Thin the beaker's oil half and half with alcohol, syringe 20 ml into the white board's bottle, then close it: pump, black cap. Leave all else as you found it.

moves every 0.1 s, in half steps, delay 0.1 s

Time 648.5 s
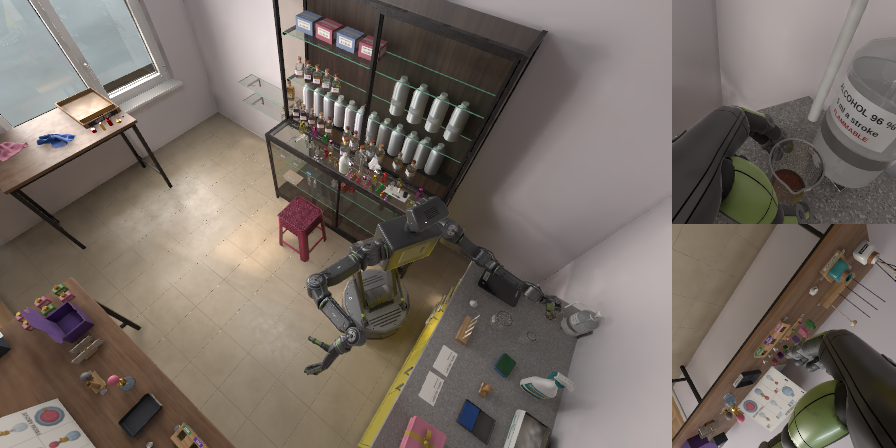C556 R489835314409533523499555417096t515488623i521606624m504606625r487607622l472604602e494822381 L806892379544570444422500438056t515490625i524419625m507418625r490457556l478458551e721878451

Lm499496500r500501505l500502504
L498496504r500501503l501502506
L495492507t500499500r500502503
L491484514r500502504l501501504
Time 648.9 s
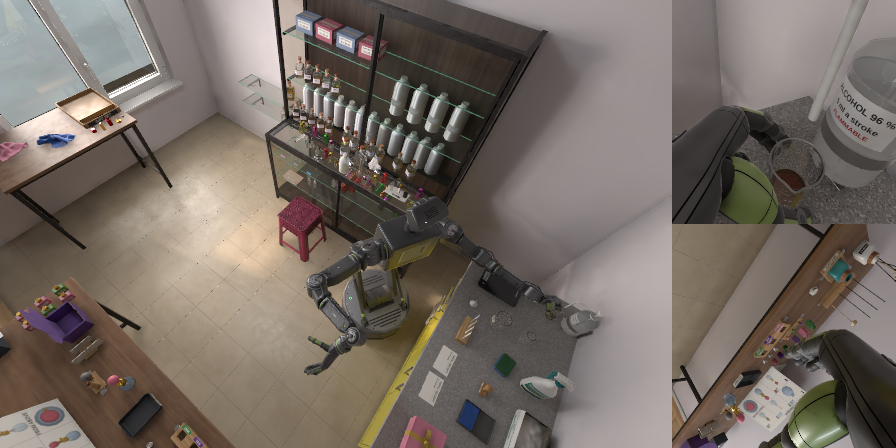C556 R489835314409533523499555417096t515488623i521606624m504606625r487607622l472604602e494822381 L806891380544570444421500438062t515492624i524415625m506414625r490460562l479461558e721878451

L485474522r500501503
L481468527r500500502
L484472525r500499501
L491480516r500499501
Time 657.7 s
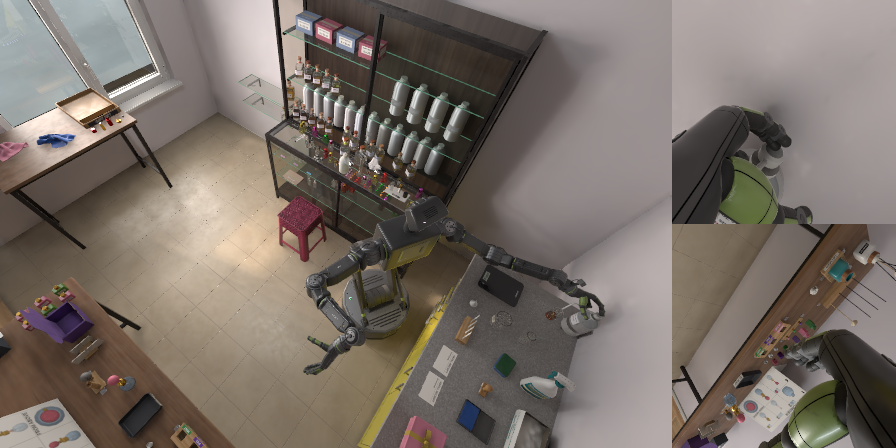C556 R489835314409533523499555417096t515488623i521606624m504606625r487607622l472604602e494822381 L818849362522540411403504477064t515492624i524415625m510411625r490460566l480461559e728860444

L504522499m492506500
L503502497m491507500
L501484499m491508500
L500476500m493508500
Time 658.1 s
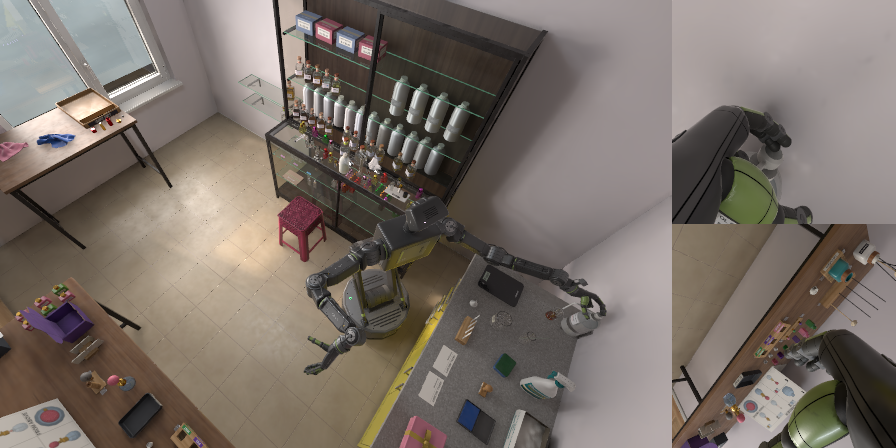C556 R489835314409533523499555417096t515488623i521606624m504606625r487607622l472604602e494822381 L818845362522541411403503477063t515492624i524415625m507412625r490460566l478461560e729858443

L500476500m494509499
L499478501
L497498503m498504499
L499520501m500501500
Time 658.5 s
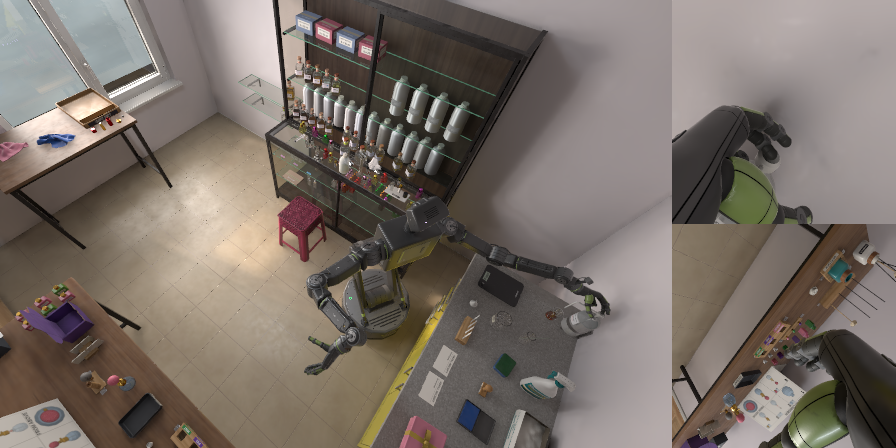C556 R489835314409533523499555417096t515488623i521606624m504606625r487607622l472604602e494822381 L818842362521542412403501477059t515492624i524415625m501419625r490460566l478461560e729855442

L499534501m501500501
L499542501m501498501
L500546500m500498501
L501550499m499497501
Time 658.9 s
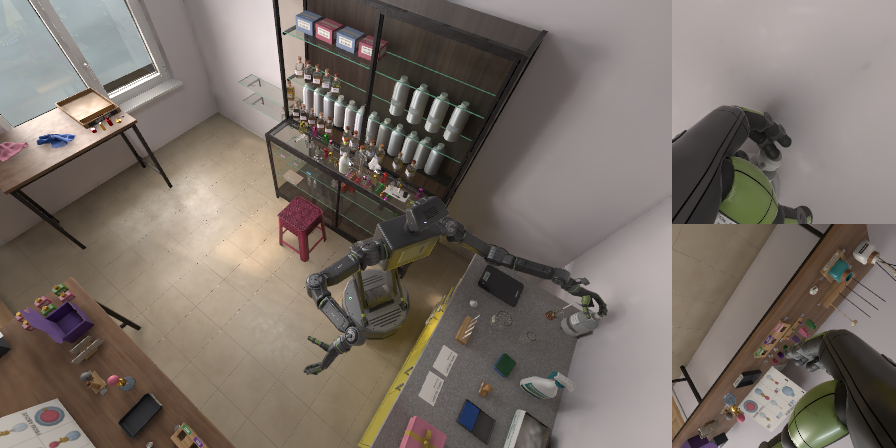C556 R489835315409533523499555417096t515488623i521606624m504606625r487607622l472604602e494822381 L818846362522540411403502477059t515491625i524415625m506419625r490460566l478461560e728858443

L503548497m498496501
L504544496m497496501
L504540496m496495502
hold
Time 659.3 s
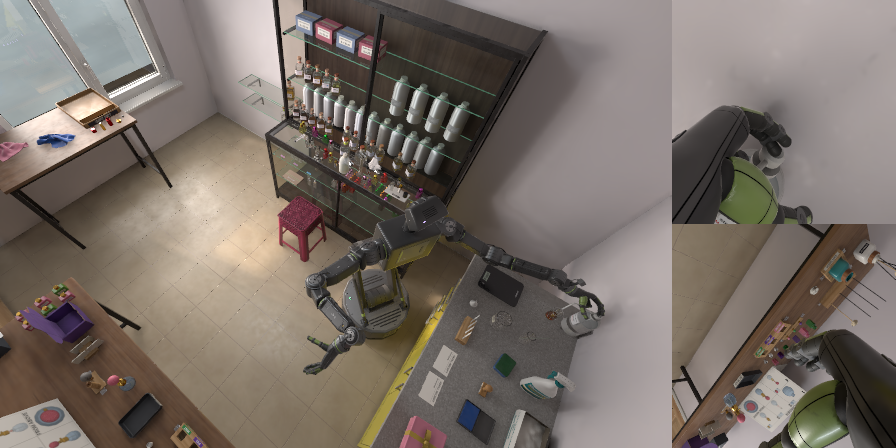C556 R488835315409533523499555417096t515488623i521606624m504606625r487607622l472604602e494822381 L817848363523539411403503477060t515491625i524415625m509418624r490460566l478461560e728860443

L506524495m495494502
L506504495l501500500
L506488495m494493502
L504478496m494493502
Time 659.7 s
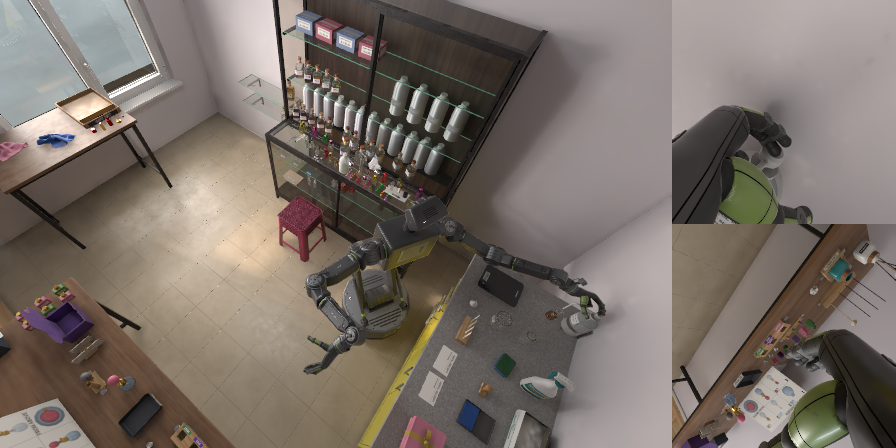C556 R489835315409533523499555417096t515488623i521606624m504606625r487607622l472604602e494822381 L818845362522541411403502477060t515491625i524415625m507417625r490460566l479461560e728858442

L503476497m494493502
L503478500m496494501
L500476503m497496500
L498470504m498497500
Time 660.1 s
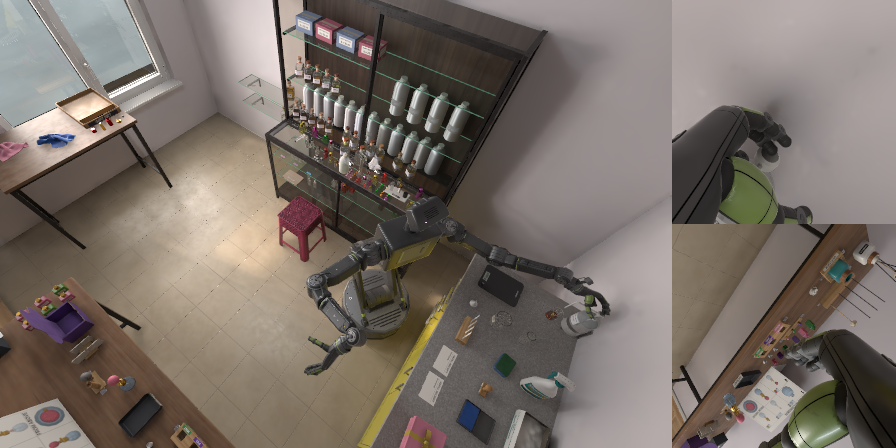C556 R489835314409533524499555417096t515488623i521606624m504606625r487607622l472604602e494822381 L818841361521542412403500477063t515491625i524415625m502411626r490460566l479461560e729854441

L495474510501498501500m503502499
L489486515504494502500m505504499
L477498528508488503500e503518521
L466502543514480506500
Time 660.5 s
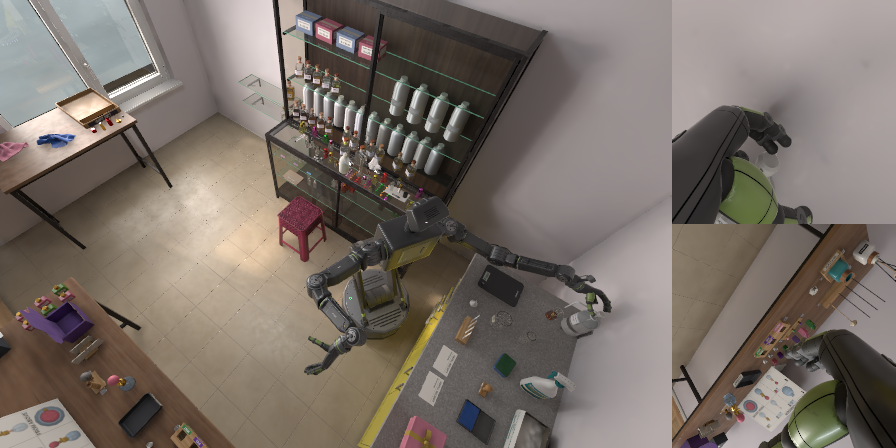C556 R489835314409533523499555417096t515488623i521606624m504606625r487607622l472604602e494822381 L815838366526547416405500470062t515492624i524415625m506414625r490460566l479461560e729855443

L459502553515476508500m501501500
L456502555516474509500m500501500
L457514554519476510500
L462528550518478508500
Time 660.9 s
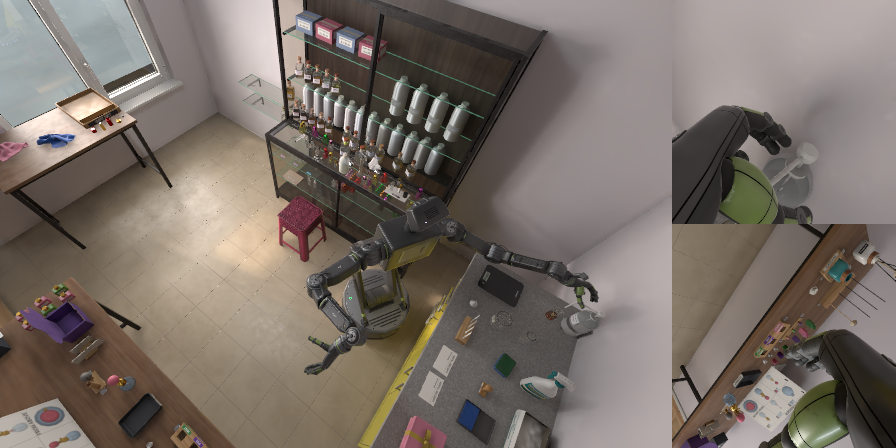C556 R489835314409533523499555417096t515488623i521606624m504606625r487607622l472604602e494822381 L807840377537557427411499454062t515492624i524415625m506414625r490460566l479461560e729860448

L469550541514482506500
L477572531511486506500
L481590527508488506500e488544532
L483596523507488505500e485544535
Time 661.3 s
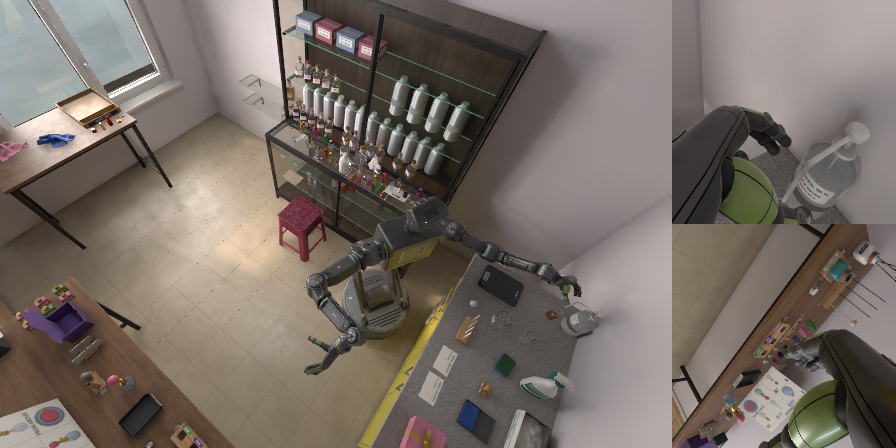C556 R489835314409533523499555417096t515488623i521606624m504606625r487607622l472604602e494823381 L802855384542565437417499444062t515492624i524415625m506415625r490460566l479461560e727869454

L485592522507490505500
L486584520507492505500
L488566516505494503500
L491542511504496502500
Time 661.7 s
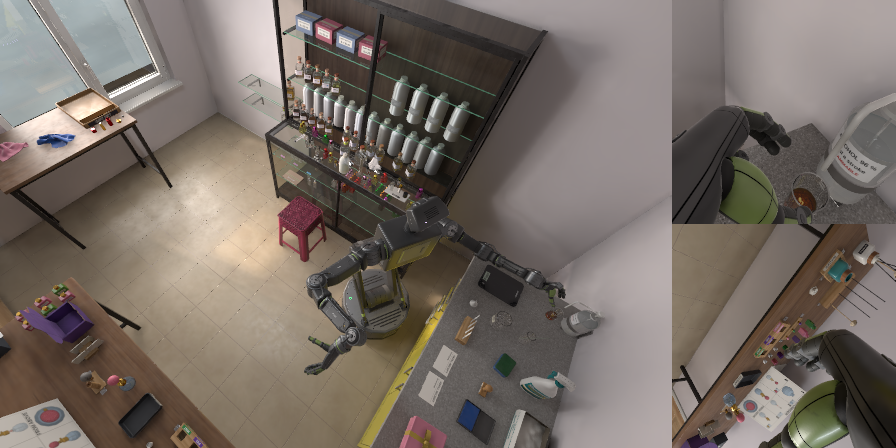C556 R489835314409533523499555417096t515488623i521606624m504606625r487607622l472604602e494822381 L799873388545569443421500439062t515492624i524415625m506415625r490460566l479461560e724877460

L495520507
L498506504
hold
hold
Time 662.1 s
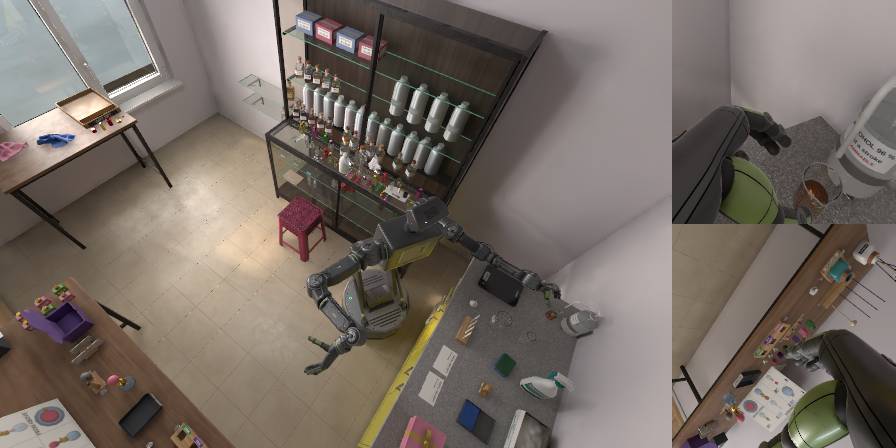C556 R489835314409533523499555417096t515488623i521606624m504606625r487607622l472604602e494822381 L798876389545569444421500438062t515492624i524415625m506415625r490460566l479461560e723878460

L504510496
L509522489
L517540480
L523552472
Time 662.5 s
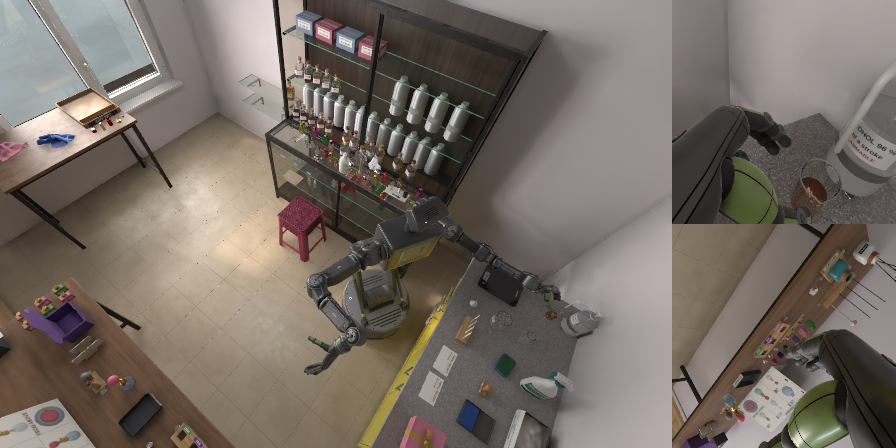C556 R489835314409533523499555417096t515488623i521606624m504606625r487607622l472604602e494822381 L801883385544570444421500438062t515492624i524415625m506415625r490460566l479461560e722879458

L524552470
L523538472e497494473
L517526480
L512514489
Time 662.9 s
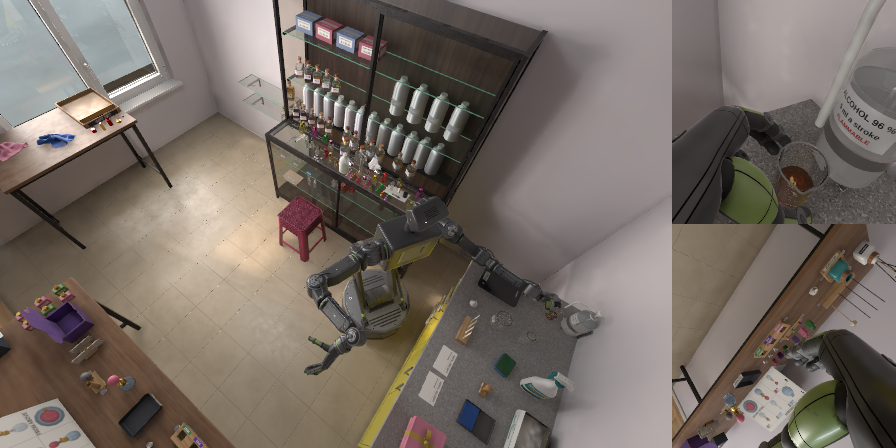C556 R489835314409533523499555417096t515488623i521606624m504606625r487607622l472604602e494823381 L805891380545570444421500438062t515492624i524415625m506415625r490460566l479461560e721878452

L504506496
hold
hold
Lt500496500i500505500m500505500
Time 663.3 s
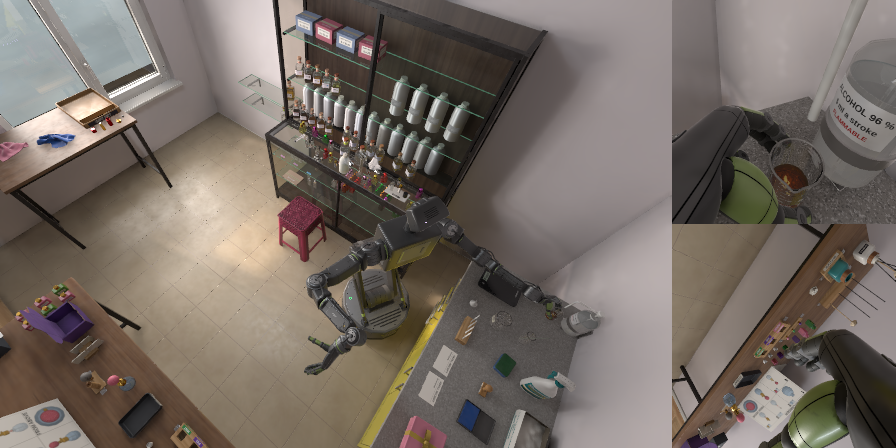C556 R489835314409533523499555417096t515488623i521606624m504606625r487607622l472604602e494823381 L806892379545569444421500438062t515492624i524415625m506415625r490460566l479461560e721878451

hold
Lt500496500i500505500m500505500
Lt500496500i500505500m500505500
Lt500496500i500505500m500505500
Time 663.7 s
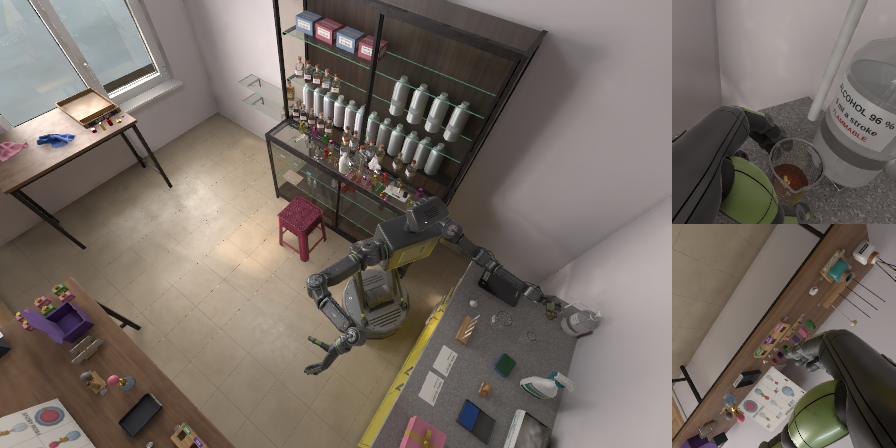C556 R489835314409533523499555417096t515488623i521606624m504606625r487607622l472604602e494823381 L806892379545570444421500438052t515487625i524420625m506420625r490460566l479461560e721878451

Lt500496500i500505500m500505500
Lt500496500i500505500m500505500
Lt500501500i500499500m500505500
Lt500493499i499503500m500503499r500500499
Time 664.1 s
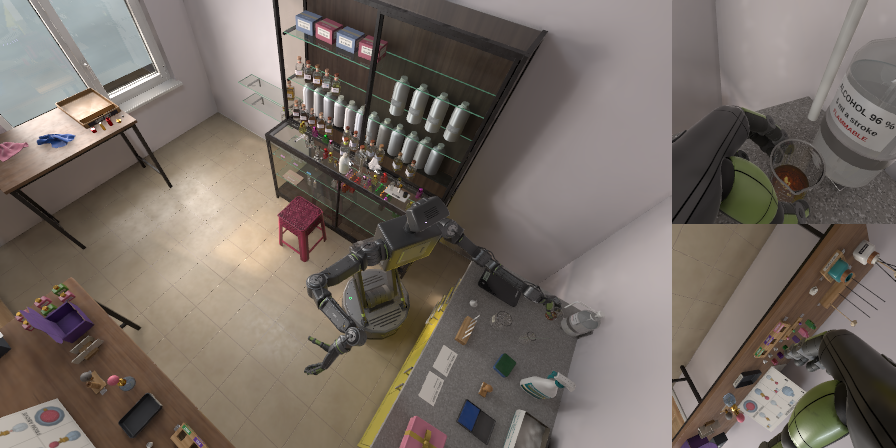C556 R489835314409533523499555417096t515488623i521606624m504606625r487607622l472604602e494823381 L806892379545570444421500438046t515486625i524424626m506425626r490460566l479461560e721878451

Lt501484498i499506499m500505498r500500497l500500498
Lt502477496i499510498m500508497
Lr500500497l501500497
L500496503t501479496i499511498m500511497r500500497
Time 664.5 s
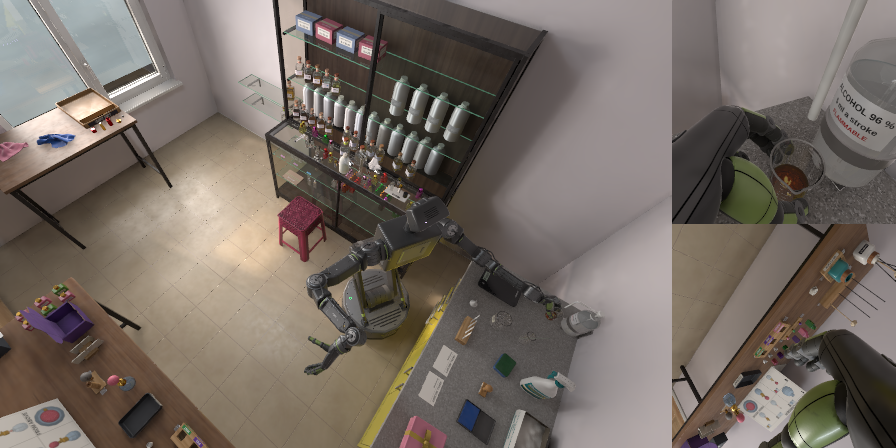C556 R489835314409533523499555417096t515488623i521606624m504606625r487607622l472604602e494823381 L806892379545570444421500438044t515484624i524424625m506425625r490460563l479461557e721878451

L500488503r500500497l501500497
L497478505r500500497
L483472517r500500497l500500498
L465470533t502479496r500500497l500500498
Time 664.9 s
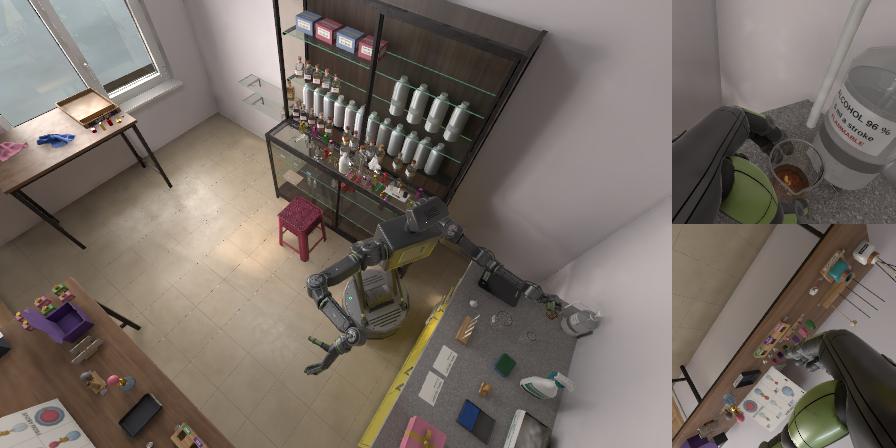C556 R489835314409533523499555417096t515488623i521606624m504606625r487607622l472604602e494823381 L805889380545570444421500438043t515484624i524425625m506426625r491460560l479461554e721878453

L450470547
L438472547500504500500r500499498l500499498
L430468530500510500500e497512551
L429460507500516500500e499504535
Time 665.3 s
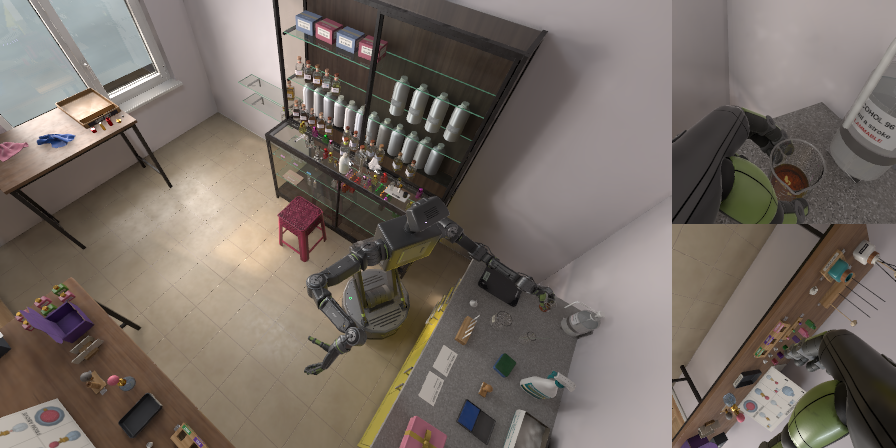C556 R489835315409533523499555417096t515488623i521606624m504606625r487607622l472604602e494823381 L792882389543569442419501441043t515484624i524425625m506426625r491460558l479460552e720882464

L429454486500522500500r499499499l500499499e502498514
L426452474500524500500e504496502
L425452470500526500500
L424456469500528500500r500498499l500499499
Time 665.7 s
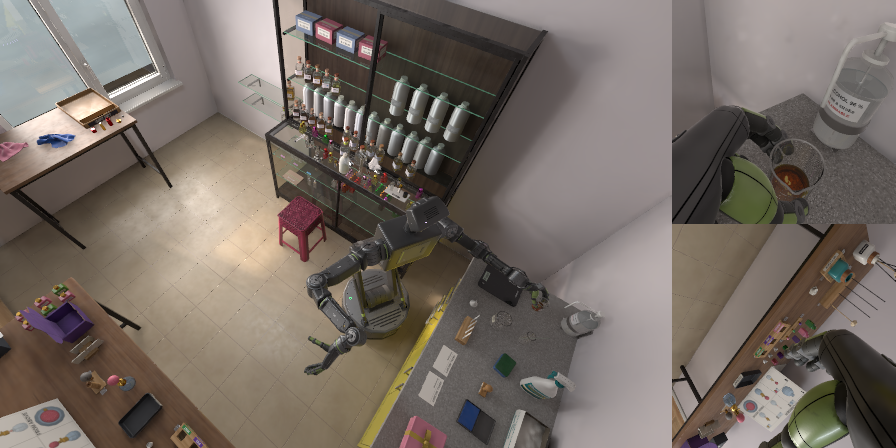C556 R489835314409533523499555417096t515488623i521606624m504606625r487607622l472604602e494823381 L775873384533569436410501455043t515484624i524425625m506426625r490459557l479459551e721882466

L423460467499528501500
L423464467499528501500e501496483
L423468467500528500500e502494485
L420470467500530500500
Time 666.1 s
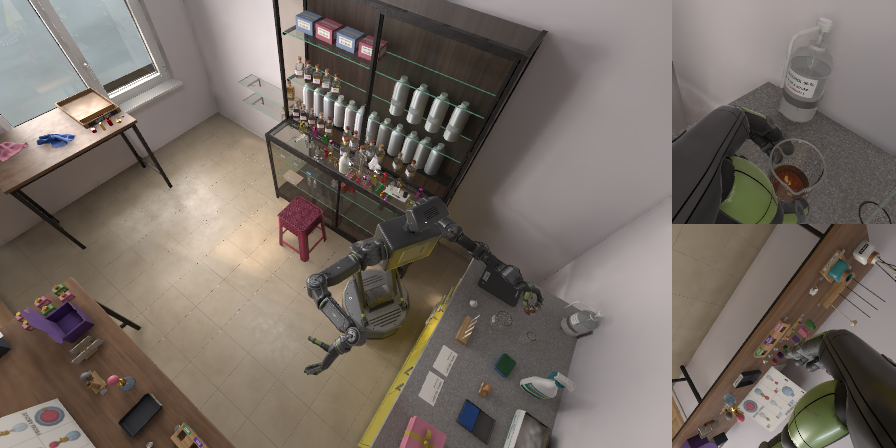C556 R489835314409533523499555417096t515488623i521606624m504606625r487607622l472604602e494822381 L758865376518569430403501475043t515484624i524425625m506426625r490457556l478458551e721881462

L420472467500530500500
L421472466500530500500
L421472466500528500500
L420472467500528500500e497492463
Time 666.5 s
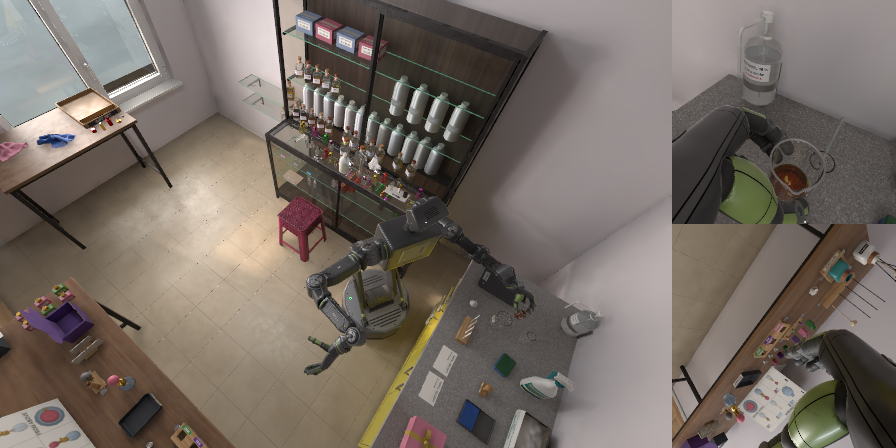C556 R489835314409533523499555417096t515488623i521606624m504606625r487607622l472604602e494822381 L739859368503569428400501497043t515484624i524425625m506426625r490457556l478458551e720881455

L420476467500530500500e497492463
L418480465499530501500e492496461
L420486464499530501500e487500461
L421490466500530500500e484500464
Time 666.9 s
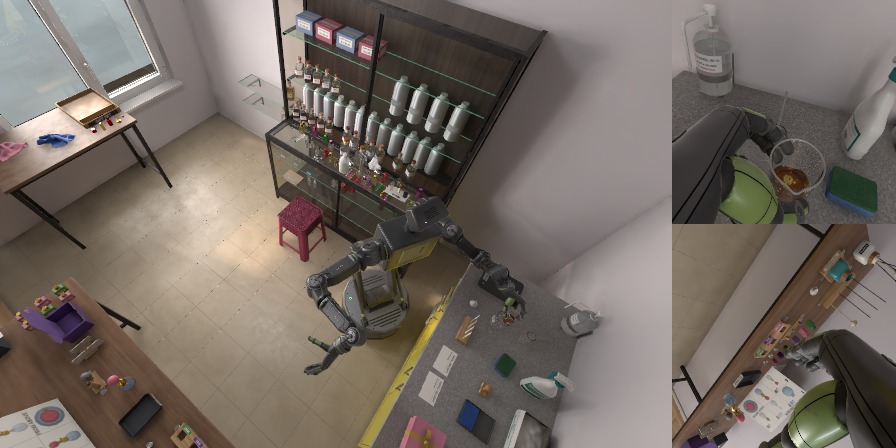C556 R489835314409533523499555417096t515488623i521606624m504606625r487607622l472604602e494823381 L721855359487569429402501519043t515484624i524425625m506426625r490457556l478458551e718880447

L423496467500528500500e484502466
L431498470499524501500
L449500479499518501500
L471498488500512500500
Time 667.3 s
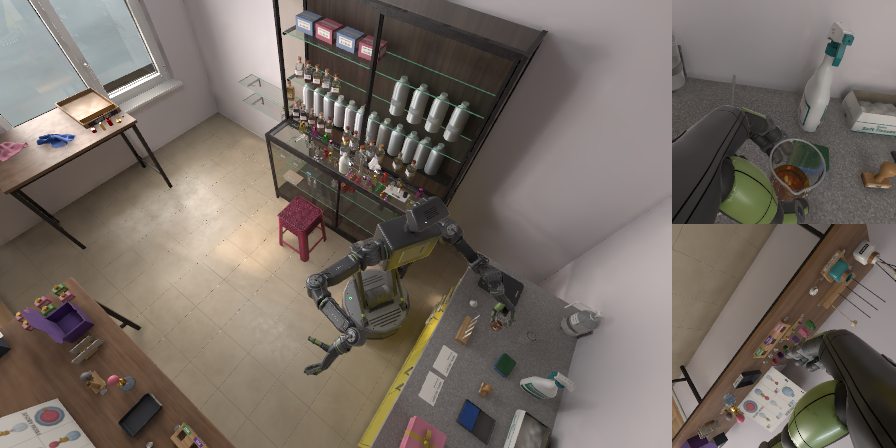C556 R489835314409533523499555417096t515488623i521606624m504606625r487607622l472604602e494822381 L705855353474569433407501536043t515484624i524425625m506426625r490457556l478458551e714880440

L487498498
hold
hold
hold
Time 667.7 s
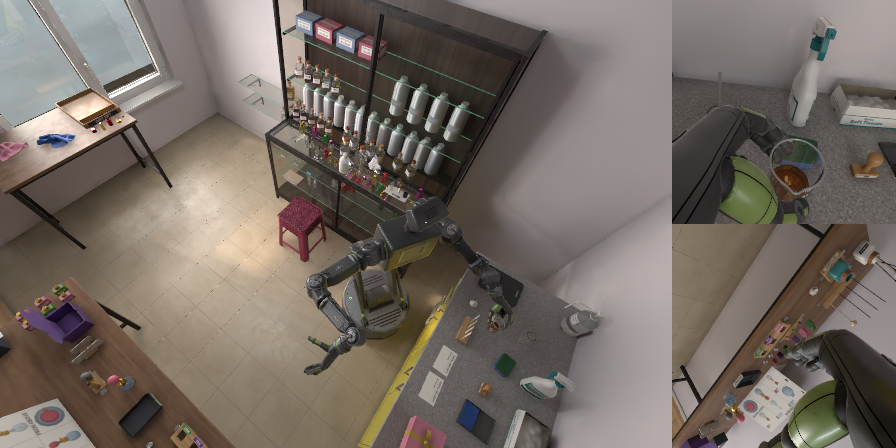C556 R489835314409533523499555417096t515488623i521606624m504606625r487607622l472604602e494822381 L703855352473570434408501538043t515484624i524425625m506426625r490457556l478458551e714880439

hold
hold
L503498503
hold
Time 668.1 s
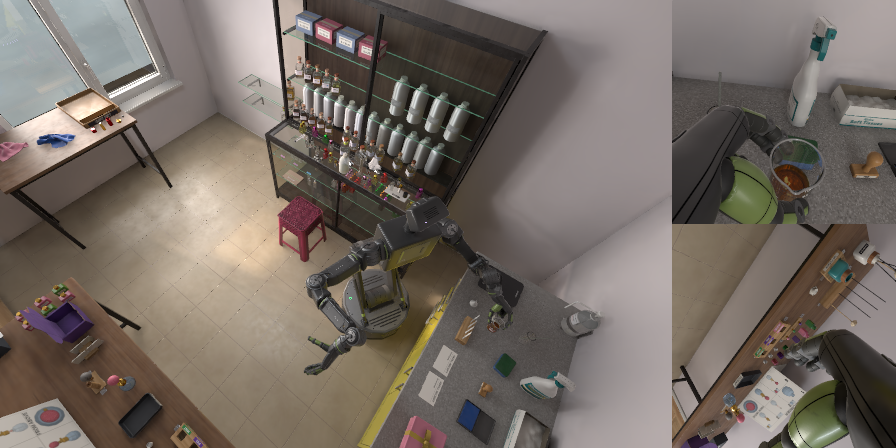C556 R489835314409533523499555417096t515488623i521606624m504606625r487607622l472604602e494822381 L704855352473570434408501538043t515484624i524425625m506426625r490457556l478458551e714880439

hold
hold
L503498503
B500500503
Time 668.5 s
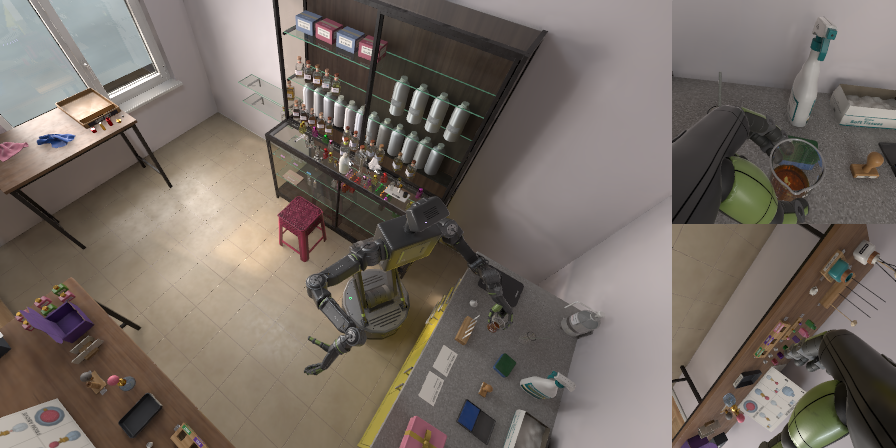C556 R489835314409533523499555417096t515488623i521606624m504606625r487607622l472604602e494822381 L704855352473570434408501538043t515484624i524425625m506426625r490457556l478458551e714880440

B499500507
B497500513
L501498504 B496500518
B495500523
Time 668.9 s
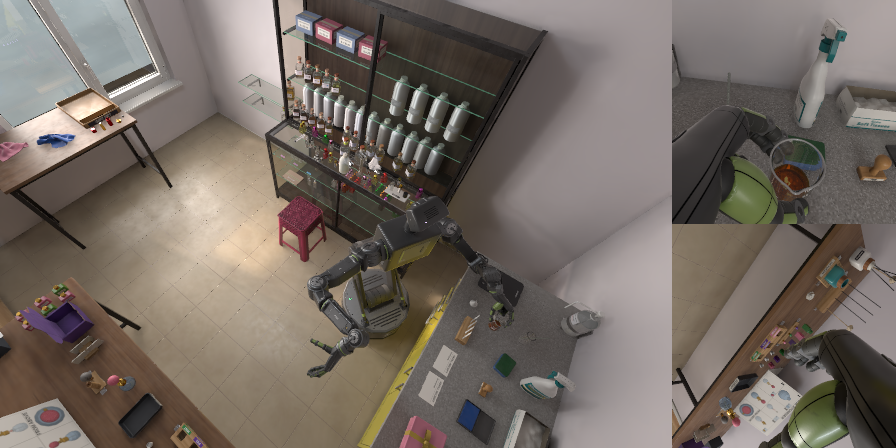C556 R494835311408533520502555417096t515488623i521606624m504606625r487607622l472604602e496822378 L707855356475570433406501535043t515484624i524425625m506426625r490457556l478458551e714880445

B495500528
B494501534
B493501538
B492500543
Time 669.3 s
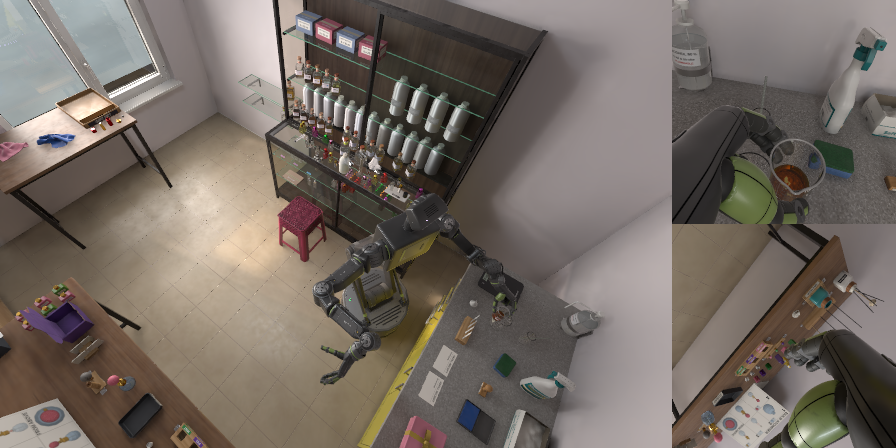C556 R511835302406533509511555417096t515488623i521606624m504606625r487607622l472604602e504822370 L717855372483570430403500524043t515484624i524425625m506426625r490457556l478458551e714880458

B491500547
B490500552
B489500556
B488500560
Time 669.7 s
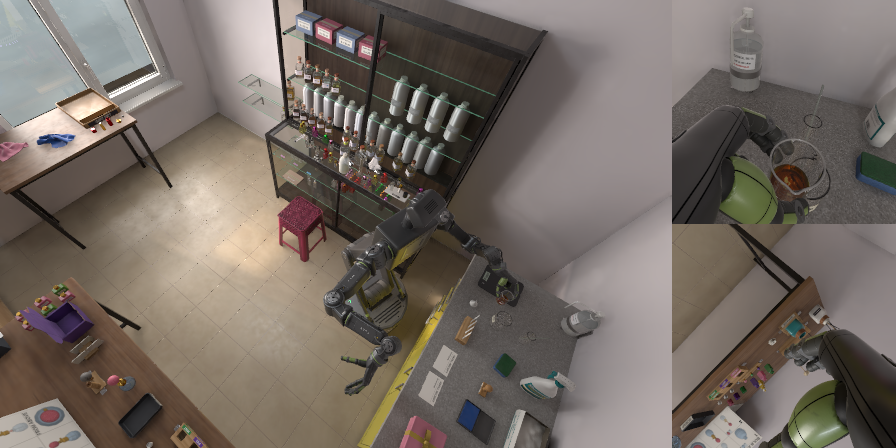C556 R536835293406533494525555420096t515488623i521606624m504606625r487607622l472604602e517823360 L728855396495570429400501508043t515484624i524425625m506426625r490457556l478458551e711880479

B488500563
B487500566
B487500570
B486500573
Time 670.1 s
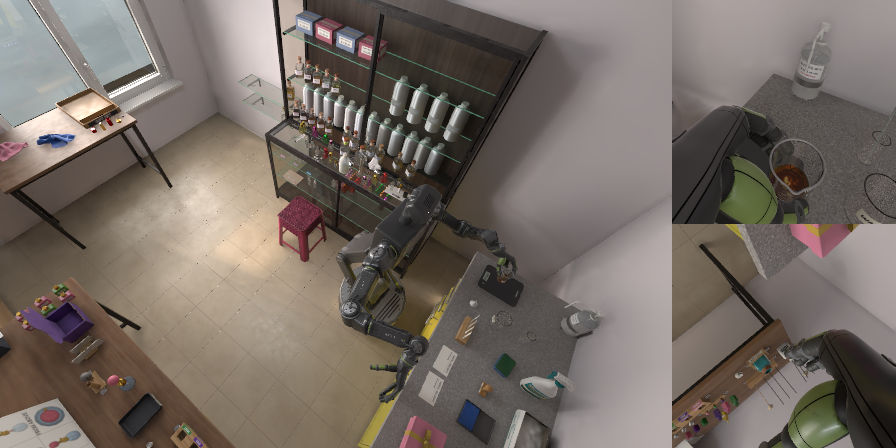C556 R569835288409533475540555427096t515488623i521606624m504606625r487607622l472604602e537822350 L736855428510570429401500487043t515484624i524425625m506426625r490457556l478458551e703880506

B486500576
B485500578
B485500580
B484500581
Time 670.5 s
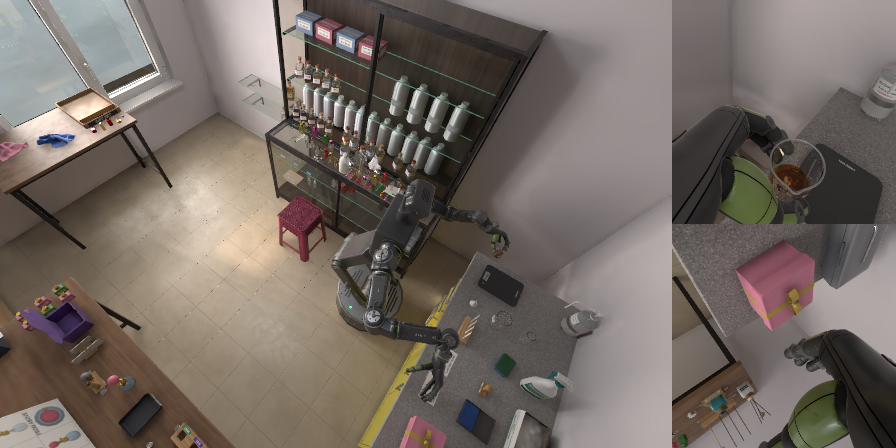C556 R603835290416533456555555437096t515488623i521606624m504606625r487607622l472604602e562822343 L737855462524570433406500467043t515484624i524425625m506426625r490457556l478458551e686880534

B484500583
B484500584
B484500585
B484499585
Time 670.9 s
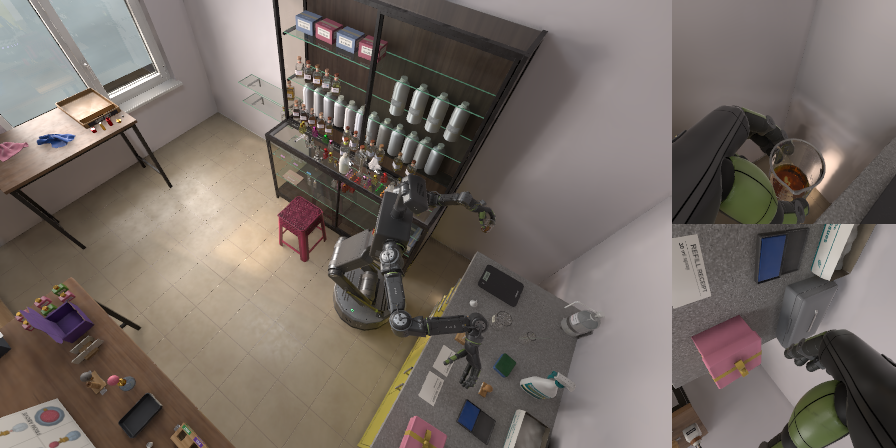C556 R648835304432533434570555455096t515488623i521606624m504606625r487607622l472604602e590822342 L727855507542570442419500441043t515484624i524425625m506426625r490457556l478458551e661880558

B484499586
B483500586
B483500585
B484500583
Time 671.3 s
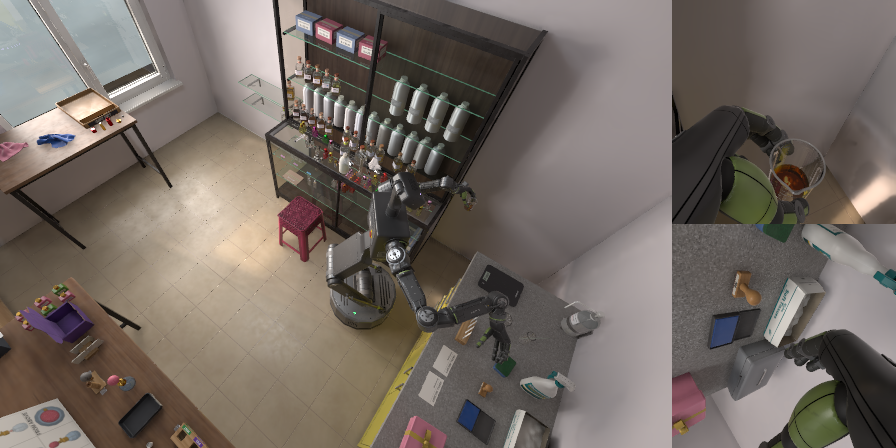C556 R679835323449533420579555473096t515488623i521606624m504606625r487607622l472604602e617822349 L710855539555570453435500424043t515484624i524425625m506426625r490457556l478458551e630880576

B485500582
B485500581
B485500580
B485500577
